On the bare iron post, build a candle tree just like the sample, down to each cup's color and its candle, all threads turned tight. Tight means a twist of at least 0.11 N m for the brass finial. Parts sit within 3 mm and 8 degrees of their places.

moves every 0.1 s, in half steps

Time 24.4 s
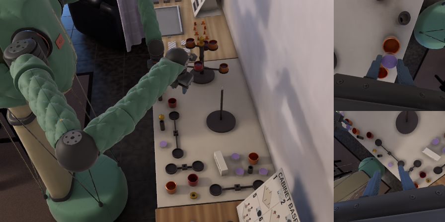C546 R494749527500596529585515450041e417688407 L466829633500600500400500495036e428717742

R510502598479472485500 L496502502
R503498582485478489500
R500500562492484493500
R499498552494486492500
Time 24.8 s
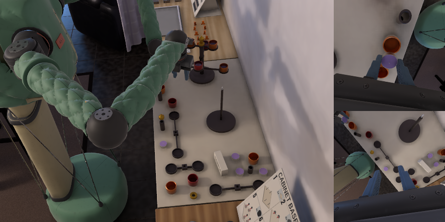C546 R497750545504598518593503464041e434683420 L466829634500600500400500495036e427717742

R498500534496490494500 L496502498
R499500516
hold
hold
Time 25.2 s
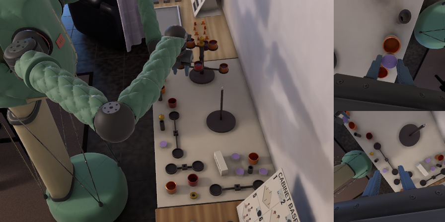C546 R497750549506599516595499469041e438683424 L466829634500600500400500495036e427717742

R496500500
hold
hold
R494500500 L498504500
hold
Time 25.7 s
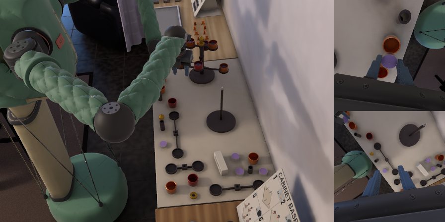C546 R497750549506599516595500469041e438683424 L466829634500600500400500495036e428717742

hold
L496502500
hold
R498502500
R504506494502502500500
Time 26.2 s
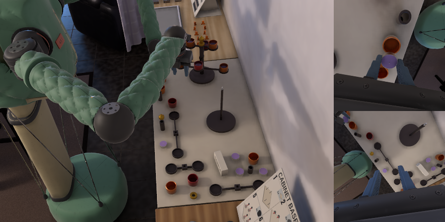C546 R497750549506599516595500468041e438683424 L466829633500600500400500495036e428718742

R513512487504504500500
R524526474506508498500e510524507
R538540466510512495500
R551556453512516495500
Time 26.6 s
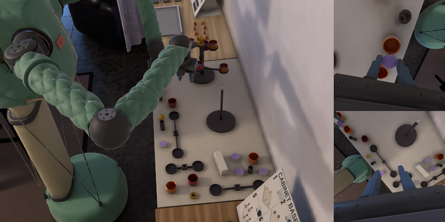C546 R502755545508598520593500463041e435686421 L466829634500600500400500495036e428718742

R559564446514518493500
R563572442516520493500
R565572442515520491500
R568574440515522489500e508552508
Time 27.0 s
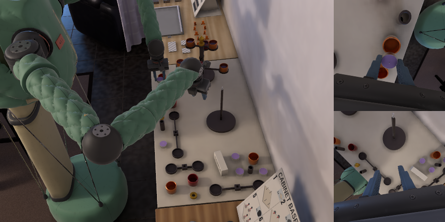C546 R517771531517594529586500450041e428695415 L466829633500600500400500495036e428718742

R567570442513522489500e515548513
R567572442513522489500e519548517
R567576440513520489500e523552521
R568574440513520487500
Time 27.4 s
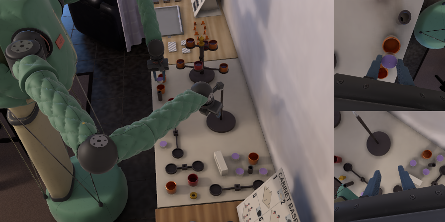C546 R531786519528589535578500438041e424702412 L466829633500600500400500495036e428718742

R567572442513522487500
R567576442513522487500
R567572442511522487500
R567574442511522485500
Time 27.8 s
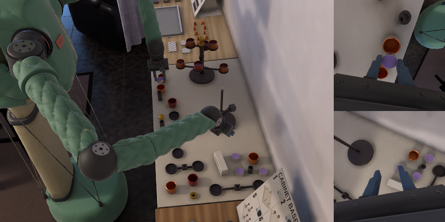C546 R546801506540583538567500426041e423710411 L466829633500600500400500495036e428718742

R567572444511520485500e549558547
R567574444511520485500
R567572444509522485500
R563572446509522485500
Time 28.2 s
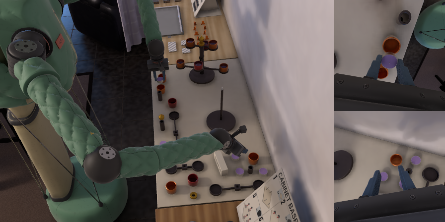C546 R560816494553576537556501417041e424718414 L466829633500600500400500495036e428718742

R559566450507520486500
R549558457505518486500
R536542470505514490500
R525528480504510492500
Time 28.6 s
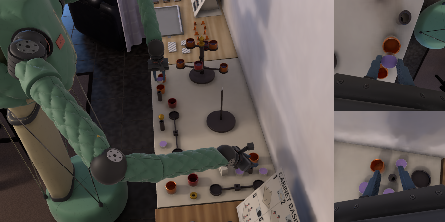C546 R569827485562570534548501412041e427726418 L466829633500600500400500495036e428718742

R513516491502506494500
R502506500
hold
hold
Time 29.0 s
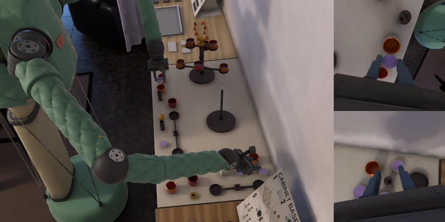C546 R572829483565568534546501411041e428728420 L466829633500600500400500495036e427718742

R492498508498506500500
R491500513498510500500
R489502513498514500500
R485506509498516502500e535532542
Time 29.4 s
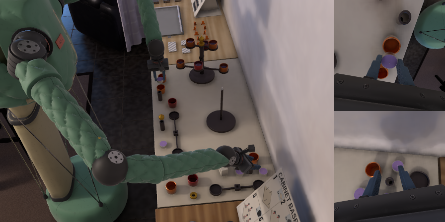C546 R572829484567569529541500409041e427730420 L466829633500600500400500495036e428718742

R484504507500518500500e530536540
R486500507500522500500e526544540
R486504505500520500500e529546542
R490502507500516500500e533540544
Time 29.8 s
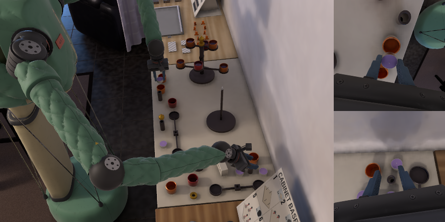C546 R571829484570568519526500403041e424736419 L466829633500600500400500495036e428718742

R492502504500514500500e535534544
R492502506500512500500e537530544
R492504504e539522542
Re541518542
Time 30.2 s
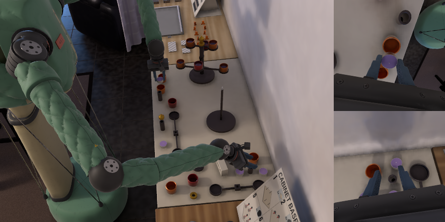C546 R570829485572568514520500402041e423740419 L466829633500600500400500495036e428718742

hold
hold
R492512500
R492522500
R492534500
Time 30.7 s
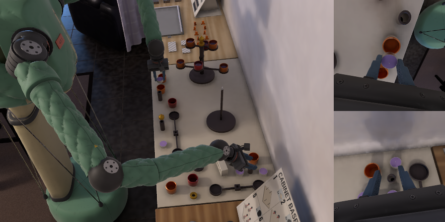C546 R570830484572568514520500402041e423741420 L466829633500600500400500495036e428718742

R494540502
R492544504
R494540504e547528555
R492534504
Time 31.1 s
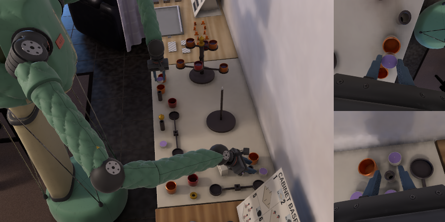C546 R570838484572568514520500402041e423745422 L466829633500600500400500495036e428718742

R494524502500500500460
hold
hold
hold
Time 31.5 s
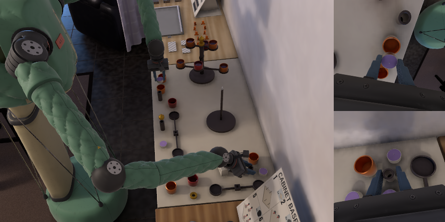C546 R570841484572568514520499402023e423746423 L466829633500600500400500495036e428717742

hold
hold
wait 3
R494494504
R494478504
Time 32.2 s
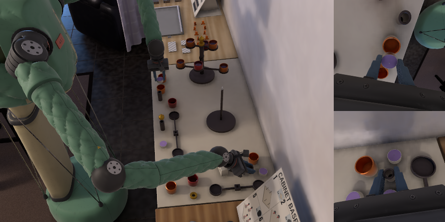C546 R570840484572568514520500402023e423746423 L466829633500600500400500495036e428718742

R492458508
R487444515500498500500
R476438540500492500500e539476520
R466434564500486500500e541474522
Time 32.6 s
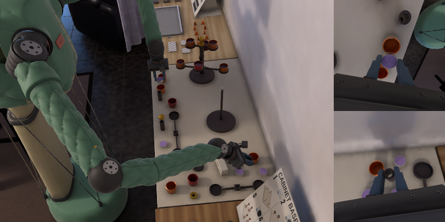C546 R568830487572568516522499402023e422741419 L466829633500600500400500495036e428718742

R459432583500482500500e541476524
R453434591500480502500e542480526
R452436595500480502500e544482527
R453436591500482502500e546482529
